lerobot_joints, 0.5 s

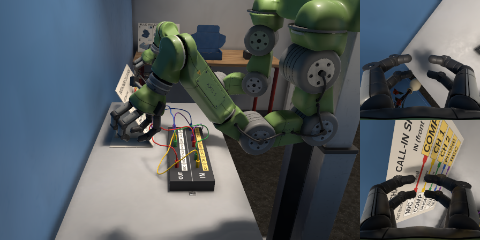R joints 27 -1 66 73 52 -136 -171, 551 -432 259, 46 -21 -87, -87 -31 -38, 15, tips 18 -16 130, 18 16 131, -18 16 130, -18 -16 131. L joints 6 -16 87 72 63 -149 96, 540 240 306, 49 3 -87, -67 -63 -39, 30, tips 18 23 130, 18 -23 130, -18 -23 131, -18 23 131. Torso joints 702. Base. Camera 452 921 678, -6 -90 -43, -100 5 3
{"right_j1.pos": 27.1, "right_j2.pos": -1.4, "right_j3.pos": 65.6, "right_j4.pos": 72.7, "right_j5.pos": 52.4, "right_j6.pos": -136.0, "right_j7.pos": -171.1, "right_grip.pos": 12, "right_thumb_x.pos": 18.0, "right_thumb_y.pos": -15.9, "right_thumb_z.pos": 130.2, "right_index_x.pos": 18.4, "right_index_y.pos": 15.6, "right_index_z.pos": 130.6, "right_middle_x.pos": -18.4, "right_middle_y.pos": 16.0, "right_middle_z.pos": 130.4, "right_ring_x.pos": -18.4, "right_ring_y.pos": -15.8, "right_ring_z.pos": 130.5, "left_j1.pos": 6.1, "left_j2.pos": -16.4, "left_j3.pos": 87.3, "left_j4.pos": 71.8, "left_j5.pos": 62.7, "left_j6.pos": -149.3, "left_j7.pos": 95.7, "left_grip.pos": 24, "left_thumb_x.pos": 18.1, "left_thumb_y.pos": 22.7, "left_thumb_z.pos": 130.4, "left_index_x.pos": 18.4, "left_index_y.pos": -23.2, "left_index_z.pos": 130.5, "left_middle_x.pos": -18.4, "left_middle_y.pos": -23.0, "left_middle_z.pos": 130.7, "left_ring_x.pos": -18.4, "left_ring_y.pos": 22.8, "left_ring_z.pos": 130.8, "t1.pos": 702.0, "forward.pos": 0.0, "left.pos": 0.0, "turn_left.pos": 0.0}

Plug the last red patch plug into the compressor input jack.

{"right_j1.pos": 27.1, "right_j2.pos": -1.3, "right_j3.pos": 65.6, "right_j4.pos": 72.7, "right_j5.pos": 52.3, "right_j6.pos": -136.0, "right_j7.pos": -171.1, "right_grip.pos": 12, "right_thumb_x.pos": 18.0, "right_thumb_y.pos": -15.8, "right_thumb_z.pos": 130.2, "right_index_x.pos": 18.4, "right_index_y.pos": 15.4, "right_index_z.pos": 130.5, "right_middle_x.pos": -18.4, "right_middle_y.pos": 16.3, "right_middle_z.pos": 130.9, "right_ring_x.pos": -18.4, "right_ring_y.pos": -15.9, "right_ring_z.pos": 130.6, "left_j1.pos": 18.8, "left_j2.pos": -14.9, "left_j3.pos": 79.8, "left_j4.pos": 76.6, "left_j5.pos": 57.1, "left_j6.pos": -146.6, "left_j7.pos": 78.9, "left_grip.pos": 24, "left_thumb_x.pos": 18.1, "left_thumb_y.pos": 22.6, "left_thumb_z.pos": 130.4, "left_index_x.pos": 18.4, "left_index_y.pos": -23.3, "left_index_z.pos": 130.4, "left_middle_x.pos": -18.4, "left_middle_y.pos": -22.6, "left_middle_z.pos": 130.8, "left_ring_x.pos": -18.4, "left_ring_y.pos": 22.8, "left_ring_z.pos": 130.7, "t1.pos": 701.9, "forward.pos": 0.1, "left.pos": -0.1, "turn_left.pos": 0.0}
